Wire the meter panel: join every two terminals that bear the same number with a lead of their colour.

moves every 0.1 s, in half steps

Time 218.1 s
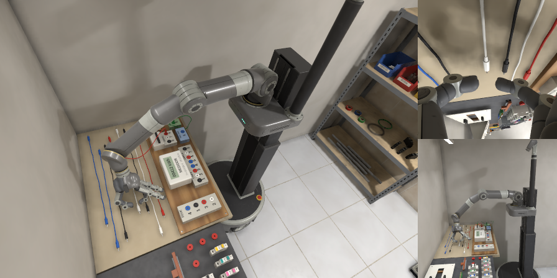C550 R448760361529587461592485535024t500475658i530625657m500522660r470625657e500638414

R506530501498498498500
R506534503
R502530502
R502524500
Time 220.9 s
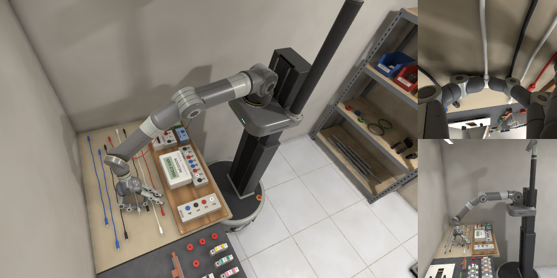C550 R449769361530587461592484536004t500484658i530610668m500511660r470609669e499645415

R500492500i500494504m500487492r500496502
R500486500i500492504r500494503
R500482500t500505497i500493504m500491495r500493504
R500478500t500504498i500494503m500493496r500492504
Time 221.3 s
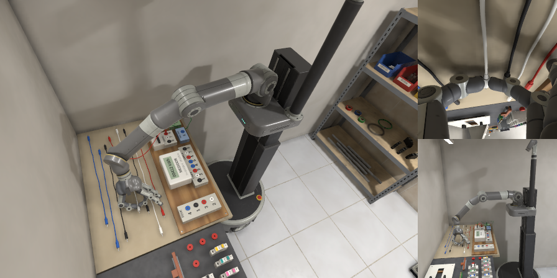C550 R449767361530587461592484536004t500484658i530601673m500511661r470601673e499643414

R500478500i500494503r500494503
R500486500r500496502
hold
hold
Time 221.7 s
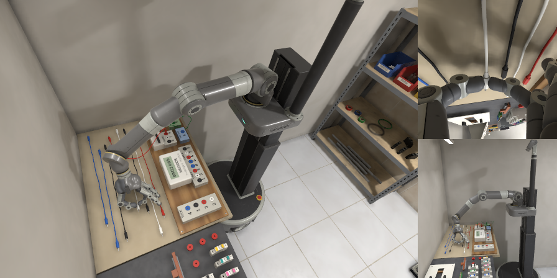C550 R449764361530587461592484536004t500483658i530595676m500511661r470595676e500640414

hold
R509492483t500505497i500500499m500491495r500500499
R517484466t500507496i500502499m500487493r500502499
R524474451t500508496i500501499m500486492r500501499
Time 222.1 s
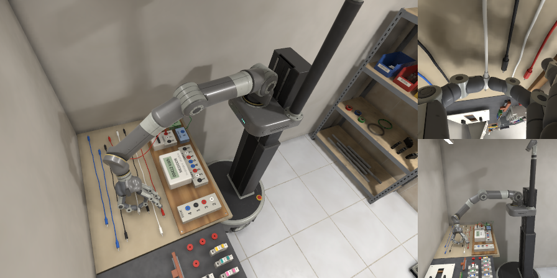C550 R451762357530587461592484536004t500483658i530595676m500511661r470595676e501639412

R529466444t500509495
R534454436i500499501r500499501
R538446433r500499501
R540442433
